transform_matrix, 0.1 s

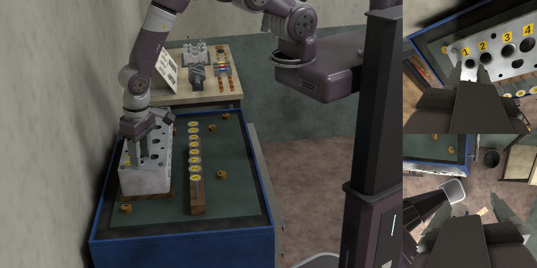R 394 13 282, 5 26 -97, 98 -20 0, 94. L 116 654 132, 7 5 -100, 54 -84 -1, 38. Base. Camera -854 950 736, 78 -39 -48, -48 -87 -8
right matrix: 0.191 0.980 0.053 0.394 0.946 -0.198 0.256 0.013 0.261 0.001 -0.965 0.282; gripper: 0.094
left matrix: 0.837 0.542 0.073 0.116 0.540 -0.840 0.053 0.654 0.090 -0.005 -0.996 0.132; gripper: 0.038
base: 0.000 0.000 0.000

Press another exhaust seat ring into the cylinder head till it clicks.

right matrix: 0.191 0.980 0.053 0.394 0.946 -0.198 0.257 0.012 0.262 0.001 -0.965 0.282
left matrix: 0.840 0.542 0.034 0.119 0.541 -0.840 0.033 0.656 0.046 -0.009 -0.999 0.138; gripper: 0.000
